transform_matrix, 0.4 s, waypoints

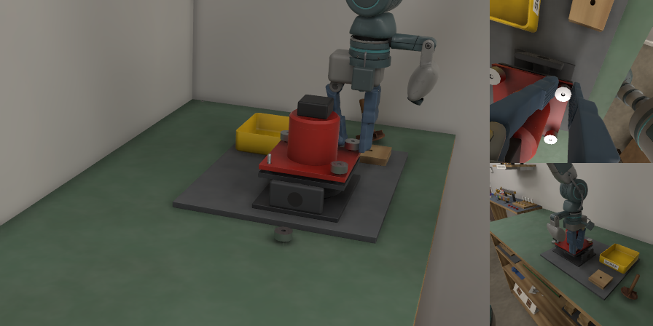R 535 26 88, 0 0 -100, -96 -27 1, 24. Camera 40 1086 488, 53 -77 -36, -82 -58 4
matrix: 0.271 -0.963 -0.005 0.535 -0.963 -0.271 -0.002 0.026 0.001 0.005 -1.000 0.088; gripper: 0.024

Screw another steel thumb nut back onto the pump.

matrix: -0.543 -0.840 0.002 0.533 -0.840 0.543 0.003 0.037 -0.004 0.000 -1.000 0.087; gripper: 0.000
